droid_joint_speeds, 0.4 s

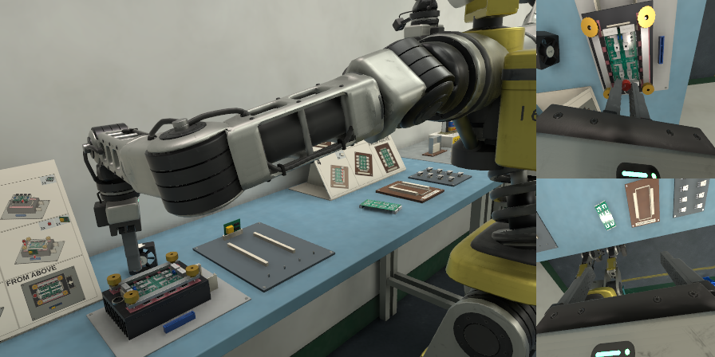R joints -6 120 33 123 -51 94 -136, 298 -286 362, 0 0 -100, 0 -100 0, 110. L joints 42 75 -44 87 79 -89 75, 411 486 109, 0 0 -100, -92 38 0, 14. Torso joints 431. Base. Camera -232 709 428, 73 -62 -28, -66 -75 -7

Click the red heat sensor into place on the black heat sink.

[0.00, 0.00, 0.00, 0.00, 0.00, 0.00, 0.00, 0.00, -0.12, -0.06, 0.01, -0.38, -0.04, 0.18, 0.49, 0.94, 0.000, 0.000, 0.000, 0.000]
